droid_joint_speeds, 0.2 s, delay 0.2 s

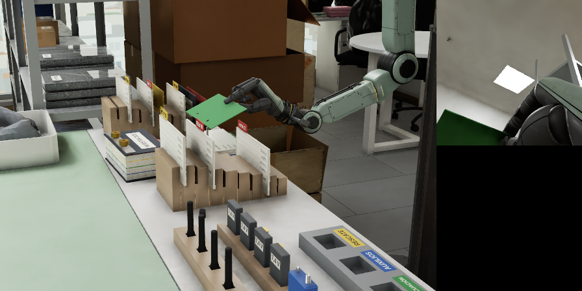R joints -30 -12 83 10 45 5, 527 250 155, 84 51 -18, 28 -12 95, 0, tips 19 49 148, 22 62 150, 8 54 75, -13 51 68. Torso joints 710. Base. Camera 286 1945 583, 15 -94 -31, -99 -16 -1

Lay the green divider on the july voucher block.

[-0.02, 0.01, -0.07, 0.09, 0.10, -0.03, 1.00, 0.000, 0.000, 0.000, 0.000, 0.000, 0.000, 0.000, 0.000, 0.000, 0.000, 0.000, 0.000, 0.000, 0.000, 0.000, 0.00]
